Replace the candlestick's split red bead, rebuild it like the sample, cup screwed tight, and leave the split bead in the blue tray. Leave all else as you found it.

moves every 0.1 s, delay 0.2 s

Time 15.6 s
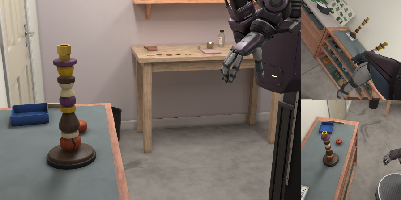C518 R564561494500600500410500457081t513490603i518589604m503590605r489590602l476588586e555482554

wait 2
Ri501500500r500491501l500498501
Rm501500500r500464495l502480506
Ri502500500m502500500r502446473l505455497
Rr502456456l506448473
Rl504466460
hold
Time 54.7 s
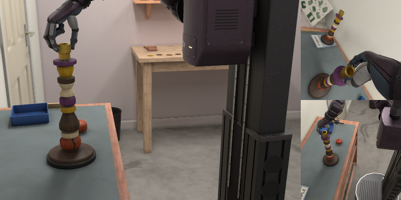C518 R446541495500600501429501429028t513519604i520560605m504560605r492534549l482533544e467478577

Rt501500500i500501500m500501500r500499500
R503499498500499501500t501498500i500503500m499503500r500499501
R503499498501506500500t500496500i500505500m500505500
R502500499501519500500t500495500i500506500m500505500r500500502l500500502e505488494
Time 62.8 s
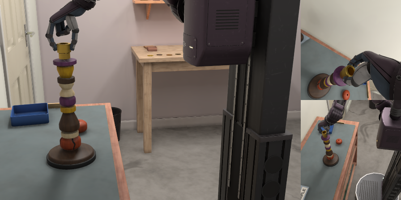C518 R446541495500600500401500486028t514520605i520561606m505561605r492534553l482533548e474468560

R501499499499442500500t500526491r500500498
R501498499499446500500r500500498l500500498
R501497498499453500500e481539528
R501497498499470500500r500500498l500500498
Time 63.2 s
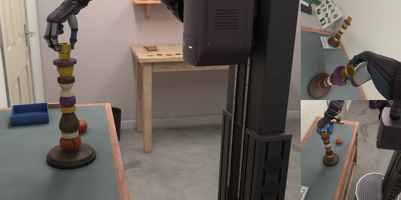C518 R446541495500600501442500419028t513520605i521560605m505561605r492534551l483533546e467479578

hold
R502497498500498500500
Rt501527490r499501498l500501499
hold
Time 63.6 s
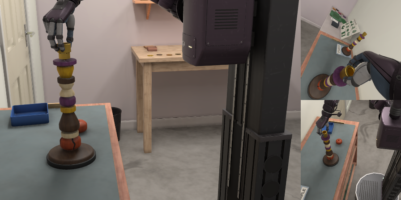C518 R446541495500600500465500406028t513519605i521559605m505560605r492534549l482533545e463486582

Rt501521494i498490498m500490497
R501499499t500507498i499497499m500496499r500500501l500499500
R501500499500502500500t500499500i500501500m500501500
R501500499500505500500t500497500i500503500m500503500
R502500499501509500500t500496500i500505500m500505500r501499500
R502500499501524500500t500495500i500506500m500506500r500500502l501500501
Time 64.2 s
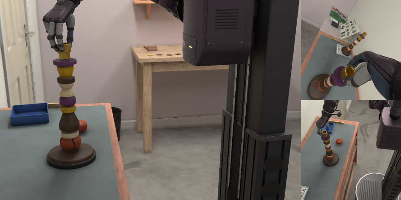C518 R446541495500600500463500407031t513517605i521561605m505562606r492534549l482533544e463486582

R502500499501540500500t500496500i500503500m500502500r500500502l500501503
R502499499500551501500t500499500r499501504l500500504
R501499499500556501500i499499500r500500503
R501500499500558500500r500500503l501499502
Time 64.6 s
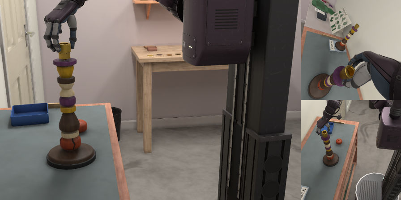C518 R446541495500600500423501436041t512512605i521566605m505566606r492534551l482533547e467477575

R500500499500558500500m501499500l500500501e515484447
R501500499501555500500r500500502l500500501e522482445
R502500499501549500500t500503500i500497500m500497500l500501502e527483447
R503499499501535501500t500505500i500495500m500494500
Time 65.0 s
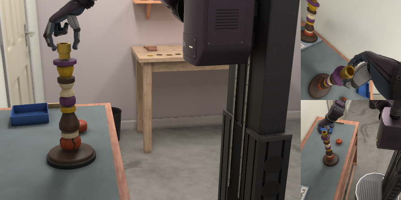C518 R446541495500600500401500510039t513513605i520565605m505565606r492534554l482532549e474469555

R502499499500518501500t500505500i500495500
R501500500500505500500t500505500i500499500m500499500
R501500501500498499500t500505500e502498500
R502500500500481500500t500507498i500496499m500495498l500500499e500495514
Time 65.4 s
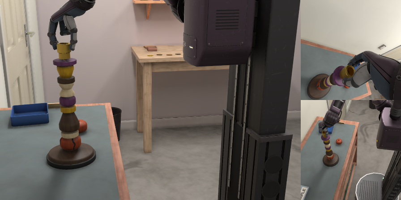C518 R446541495499600500410500543032t513517605i520562606m505562606r492534555l482533550e479467545

R501500500500459500500t501516496i499490498m500490497r500500498l500500498
R501500500500446500500t502525492i499485496m500485495e479509553
R501500500500443500500t502525491i498485496r500500497l501500498
R501499500500442499500t502526491i498485496m499485495l501501498
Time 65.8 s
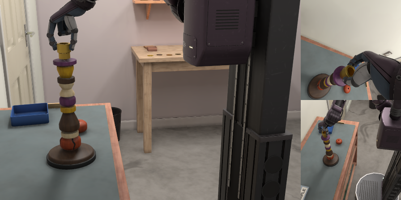C518 R446541495500600500400500496029t513519604i520561605m505561605r492534554l482533549e475467557

R502499499500441499500t501526491m499486495r500500498
R502498499499444500500r500500498l500500498e485528542
R502498499499448500500r500500498l500500498e483535532
R501497498499462500500e483536521
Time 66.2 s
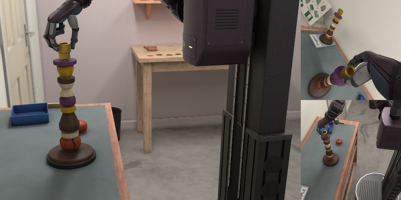C518 R446541495500600501435501424028t513520604i520560605m505561605r492534551l482534547e467477577

R501497498499480500500r500500498l500500498
hold
hold
Ri499487497r500501499l500501499
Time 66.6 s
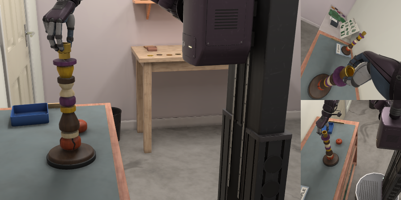C518 R446540495500600500465500406028t514519604i520560605m505560605r492534549l482534544e463487582

R502498499500501500500t500514497i499493499m500493498
R502499499500502500500t500501500i499500500m500500501r500500501l500500501
R502500499500503500500t500498500i500502500m500502500r500499501l500499501
R502500499500505500500t500496500i500504500m500504500
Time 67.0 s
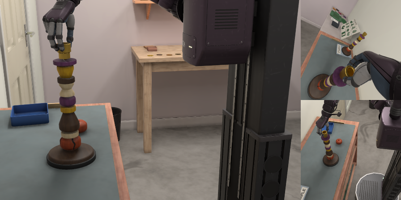C518 R446540495500600500465500407029t513519605i520560605m505560606r492535548l482535544e463486582

R502500499501516500500t500494500i500506500m500506499r500500502l500500501
R501500499501533500500t500495500i500504500r500500503l501499503
R502500499501546501500t500498500i500501500m501501500r500500503
R502500499500554501500t500501500l500499503
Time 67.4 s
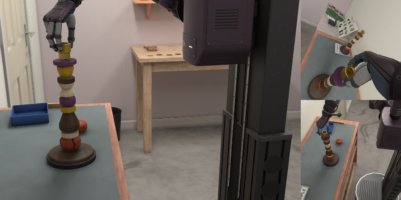C518 R446541495501600500443501418041t513512605i520566605m505566605r492534551l482534546e465481579

R501500499500557501500r500500502l500500502e515475456
R500499499500559500500
R500499499501557500500r500500502l500500502e518484446
R501500499501553500500e523484447
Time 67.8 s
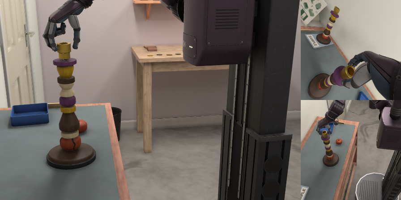C518 R446541495500600500404500471039t513513605i520565606m506565606r492534553l482533549e471471563

R502500499501543501500t500505500i500495500m500494500r500500502e524486454
R502499499500526501500
R502499500500511500500t499505500i500494500m500494500
R501500501500501499500t499505500i500499500m500499499
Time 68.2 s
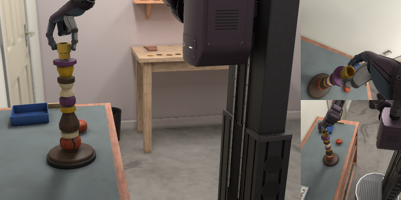C518 R446540495499600500409499541033t513516605i520562606m506562606r492534555l482533550e479466545

R501500500500490500500t500502500i500498500m500497499e501497506
R502500500500470500500t501513497i499494499m499493498r500500498l500500499
R502500500500452500500t502523493i499488497m499488496l501500498e484505546
R502500500500443499500t502527490i498485496m499486495r500500497e470522560
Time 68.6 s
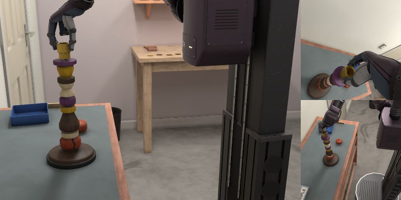C518 R446541495500600500403500526031t513518605i520561606m505561606r492534555l482533550e479466549

R501499500499442500500t501525491m500485495l501501498
R501499500499442500500t501525491i498484496m500484495r500500498l501500498
R502498499500442500500t500526491r500500498l500500498
R502498499500445500500r500500498l500500498
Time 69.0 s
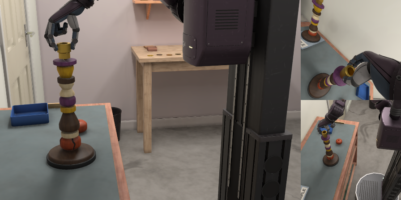C518 R446541495500600500410500456028t514520604i520560606m505560605r492534553l483533548e468475572

R501497499499451500500
R501497499499470500500r499500498l500500498
hold
Rm500486495r500500498l500500498
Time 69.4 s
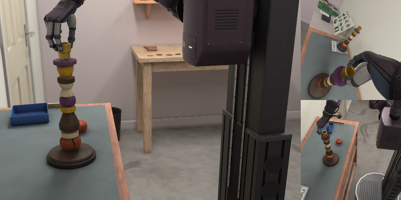C518 R446540495500600500461500408028t514519604i520560606m504560606r492533551l482533546e463486582

hold
Rt500520495i499490498m500490497
R502499499500501500500t500506499i500497499m500497499l500500501
R502500499500502500500t500499500i500501500m500501500r499500501
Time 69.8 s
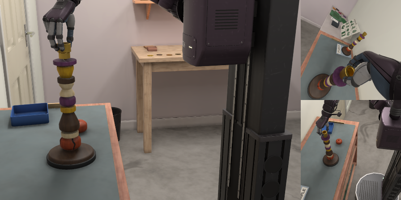C518 R446540495500600500465500406028t514519605i521560606m504560606r492533549l482533544e463487582

R502500499500504500500t500497500i500504500m500503500
R502500499500510500500t500495500i500505500m500505500
R501500499500526500500t500494499i499506499m500506499r500500502l500500502
R501500499501541500500t500497500i499503500m501503500l500500503
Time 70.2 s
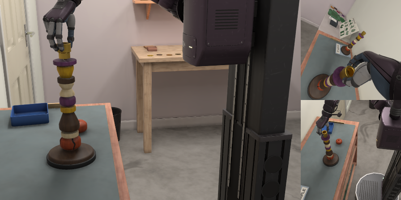C518 R446540495500600500454500411037t513515605i521564606m504564606r491533550l482533545e464485582

R502500499501551500500i499501500m501500500r500501504l501499503
R502499499500557500500t500501500i500499500
R501499499500558501500r500501503l500500501
R500500499501559501500r500500502l500500501e516482446
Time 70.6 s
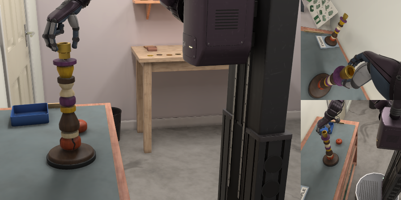C518 R446540495501600500407501464040t513513605i520565605m505565606r491534553l482532548e468475570

R501500499501554500500t499501500l500500501e523481445
R502500499501548500500t499503500i500497500m500496499r500500501l501500502e527483448
R502499499500534501500t499505500i500495500m500494499
R502499499500517501500t500505500
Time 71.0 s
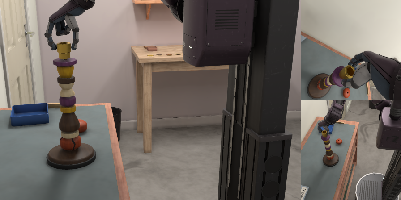C518 R446540495500600500406500535036t512515604i520564605m505563605r492534555l482532550e477467549

R501500501500504500500t500504500i500501500m499500500
R501500501500496499500t500504500i500501500m500501500
R501500500500478500500t501507499i499496499m500497499l500500499
R501500500500458500500t501517496i499490499m500491498r500500498l500500498
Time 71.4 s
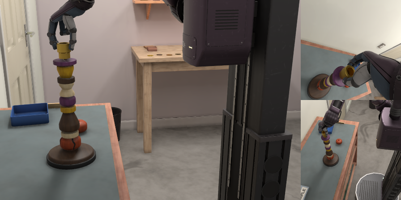C518 R446540495500600500409500541033t513517605i520563605m505563605r492534555l482532550e479467546

R501500500500445500500t502525492i499486497m500486496e482508552
R501500501500442500500t502525491i499487497r500500498l501500498
R501499500500441500500t501526491i498486496m500486495r500500498l501500498
R501499499500442500500r500500498
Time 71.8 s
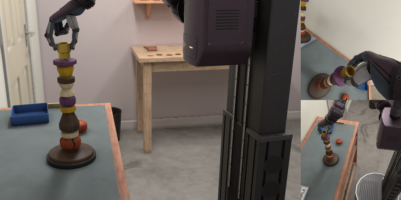C518 R446540495500600500407500463028t514520604i520560605m505561605r492534553l482532548e472470564

R501498499499444500500r500500498l500500498
R501497499499447500500r500500498l500500498e481539532
R501497499499462500500
R501497498499483500500r500500498l500501498
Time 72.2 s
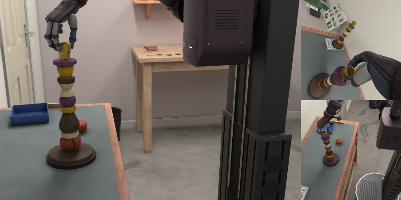C518 R446540495500600500458500409028t513520604i520560605m505561605r492534551l482533546e465482581

hold
hold
R501499498500501500500t501524492i499488497m500488496r500500498
R501500499500502500500t500511497i500495499m500494498r500500499
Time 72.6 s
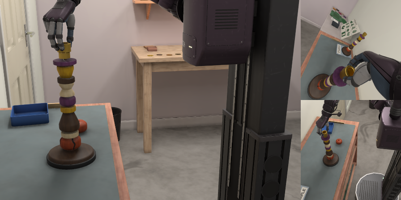C518 R446540495500600500465500406028t514520605i520560605m505561605r492534549l482533544e463486582

R501500499500504500500t500499500i500501500m500501500r500500501
R501500499500509500500t500498500i499503500m500503500r500500501
R502500499501525500500t500496500i499505500m500505500e507484491
R502500499501541500500t500494500i500506500m500505500r500500502l500500501
